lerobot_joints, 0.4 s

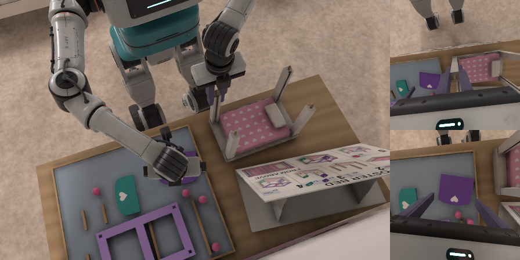R joints 94 17 -98 50 -73 95 -127, 564 -147 59, -19 7 -98, 34 94 0, 128. L joints 136 7 -128 90 -40 70 53, 438 33 169, 0 0 -100, 7 100 0, 22. Torso joints 298. Base. Camera 823 -191 963, -37 15 -92, 41 91 -1
{"right_j1.pos": 94.2, "right_j2.pos": 17.0, "right_j3.pos": -97.6, "right_j4.pos": 50.5, "right_j5.pos": -73.3, "right_j6.pos": 94.7, "right_j7.pos": -126.9, "right_grip.pos": 100, "left_j1.pos": 136.5, "left_j2.pos": 7.3, "left_j3.pos": -127.8, "left_j4.pos": 90.2, "left_j5.pos": -39.9, "left_j6.pos": 69.6, "left_j7.pos": 53.1, "left_grip.pos": 17, "t1.pos": 298.3, "forward.pos": 0.0, "left.pos": 0.0, "turn_left.pos": 0.0}

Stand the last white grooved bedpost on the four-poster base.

{"right_j1.pos": 91.6, "right_j2.pos": 17.2, "right_j3.pos": -98.2, "right_j4.pos": 51.0, "right_j5.pos": -74.4, "right_j6.pos": 91.9, "right_j7.pos": -127.1, "right_grip.pos": 100, "left_j1.pos": 136.5, "left_j2.pos": 7.3, "left_j3.pos": -127.9, "left_j4.pos": 90.2, "left_j5.pos": -39.8, "left_j6.pos": 69.6, "left_j7.pos": 53.1, "left_grip.pos": 28, "t1.pos": 298.4, "forward.pos": -0.1, "left.pos": -0.1, "turn_left.pos": 0.0}
